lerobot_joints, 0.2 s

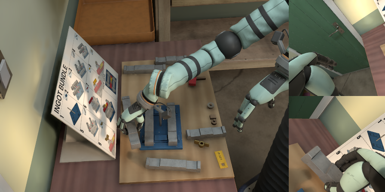R joints 37 29 -12 66 34 -75 54, 617 -351 113, 3 -1 -100, 94 -35 3, 25, tips 13 22 104, 18 58 105, 4 59 105. L joints 120 35 -94 100 106 -85 118, 468 -36 402, 0 0 -100, -100 0 0, 81, tips 13 10 103, 18 -89 104, 3 -90 105. Torso joints 351. Base. Camera 885 228 962, -33 -59 -74, -84 54 -5
{"right_j1.pos": 37.4, "right_j2.pos": 28.6, "right_j3.pos": -11.8, "right_j4.pos": 66.2, "right_j5.pos": 34.2, "right_j6.pos": -75.2, "right_j7.pos": 54.3, "right_grip.pos": 31, "right_thumb_x.pos": 13.1, "right_thumb_y.pos": 21.6, "right_thumb_z.pos": 104.2, "right_index_x.pos": 18.4, "right_index_y.pos": 58.5, "right_index_z.pos": 105.1, "right_middle_x.pos": 3.5, "right_middle_y.pos": 59.3, "right_middle_z.pos": 105.3, "left_j1.pos": 119.9, "left_j2.pos": 34.8, "left_j3.pos": -93.9, "left_j4.pos": 99.6, "left_j5.pos": 105.5, "left_j6.pos": -85.0, "left_j7.pos": 118.0, "left_grip.pos": 100, "left_thumb_x.pos": 12.7, "left_thumb_y.pos": 10.3, "left_thumb_z.pos": 103.3, "left_index_x.pos": 17.8, "left_index_y.pos": -89.0, "left_index_z.pos": 104.3, "left_middle_x.pos": 3.4, "left_middle_y.pos": -89.5, "left_middle_z.pos": 105.3, "t1.pos": 351.2, "forward.pos": 0.0, "left.pos": 0.0, "turn_left.pos": 0.0}

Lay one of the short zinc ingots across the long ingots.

{"right_j1.pos": 33.3, "right_j2.pos": 33.3, "right_j3.pos": -10.8, "right_j4.pos": 73.9, "right_j5.pos": 44.0, "right_j6.pos": -75.8, "right_j7.pos": 44.1, "right_grip.pos": 13, "right_thumb_x.pos": 15.8, "right_thumb_y.pos": 46.7, "right_thumb_z.pos": 95.0, "right_index_x.pos": 17.4, "right_index_y.pos": 42.1, "right_index_z.pos": 100.0, "right_middle_x.pos": 3.6, "right_middle_y.pos": 51.0, "right_middle_z.pos": 102.7, "left_j1.pos": 119.8, "left_j2.pos": 34.9, "left_j3.pos": -93.9, "left_j4.pos": 99.7, "left_j5.pos": 105.3, "left_j6.pos": -85.0, "left_j7.pos": 118.0, "left_grip.pos": 100, "left_thumb_x.pos": 12.7, "left_thumb_y.pos": 10.3, "left_thumb_z.pos": 103.3, "left_index_x.pos": 17.8, "left_index_y.pos": -89.0, "left_index_z.pos": 104.3, "left_middle_x.pos": 3.4, "left_middle_y.pos": -89.5, "left_middle_z.pos": 105.3, "t1.pos": 352.0, "forward.pos": -0.1, "left.pos": 0.0, "turn_left.pos": 0.0}
